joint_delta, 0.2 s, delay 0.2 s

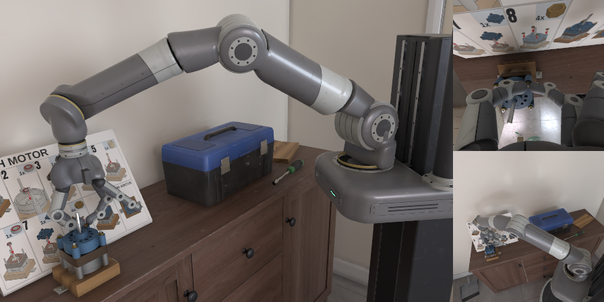R joints -16 53 -20 64 -5 79 117, 756 63 114, 0 0 -100, -80 -60 0, 3, tips 0 -15 159, 30 123 159, 0 12 161, -30 122 159. Torso joints 723. Base. Camera 473 915 555, -7 -95 -31, -100 8 -3

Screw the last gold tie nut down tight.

R464514427499560515779497t500507495i500494505m500488493r500495504 B500500500
